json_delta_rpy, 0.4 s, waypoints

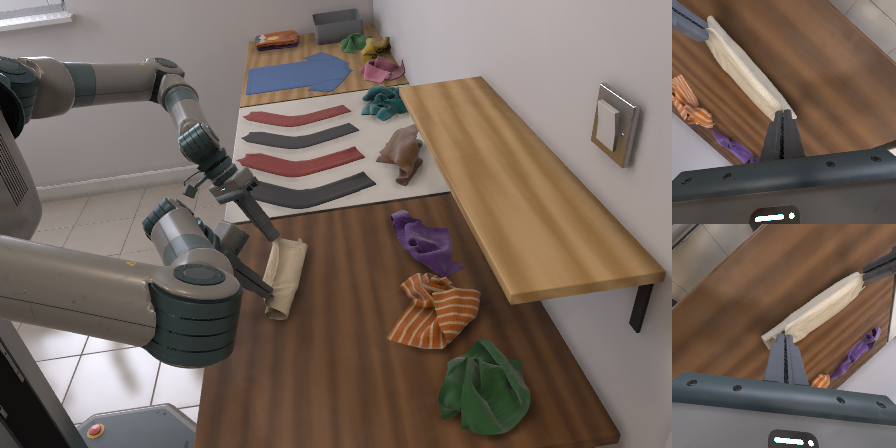R 500 39 817, 46 22 -86, 60 64 48, 2. L 516 228 819, 45 -21 -87, -60 65 -47, 2. Base. Camera 643 -810 1528, 2 83 -56, 99 -10 -11

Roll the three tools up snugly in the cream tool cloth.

{"right": {"position": {"x": -27.0, "y": 2.3, "z": -4.3}, "rotation": {"roll": -0.1, "pitch": -1.5, "yaw": 0.0}, "grip": 0.00}, "left": {"position": {"x": -25.4, "y": 2.9, "z": -4.4}, "rotation": {"roll": -0.1, "pitch": -1.7, "yaw": 0.0}, "grip": 0.00}, "base": {"forward": -0.2, "left": 0.0, "turn_left": 0.0}}
